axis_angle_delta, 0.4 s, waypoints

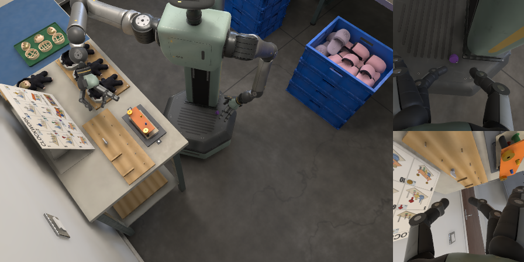R 457 -366 979, 62 36 -70, -47 88 5, 38, tips 0 -28 145, 23 101 131, 0 27 147, -23 103 129. L -40 175 341, 2 -59 -81, -100 -2 -1, 43, tips 0 31 145, 23 -101 130, 0 -29 146, -23 -102 130. Base. Camera 1008 266 2175, -41 -12 -91, -24 97 -1

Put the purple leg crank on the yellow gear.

right position: 0.0 0.0 -0.1; gripper: 3.8; thumb: 0.0 0.0 0.0; index: 0.0 0.2 -0.2; middle: 0.0 0.0 0.0; ring: 0.0 -0.1 0.1
left position: 0.0 0.0 -2.1; gripper: 4.4; thumb: 0.0 0.0 0.0; index: 0.0 -0.2 -0.1; middle: 0.0 -0.1 -0.1; ring: 0.0 -0.2 -0.1
base: 0.0 0.0 0.0
